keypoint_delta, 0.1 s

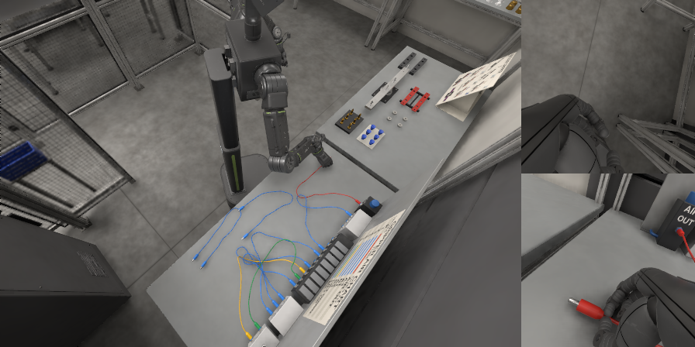R 407 1163 687, 27 94 23, 65 0 -76, 0, tips 15 31 90, 17 44 91, 5 37 62, -8 34 55, -18 33 50. L 196 1024 1332, 35 36 -87, -18 -88 -43, 9, tips 14 -24 90, 15 -55 91, 6 -36 62, -8 -34 55, -18 -33 50. Base. Camera 1160, 2 89 46, 100 -2 0

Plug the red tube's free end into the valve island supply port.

R501498499499500501499500501t500508496i500492495m500500498r500500498l501500498 L500500500500496497502504501t500500500i500500500m500500500r500500500l500500500 B500500500
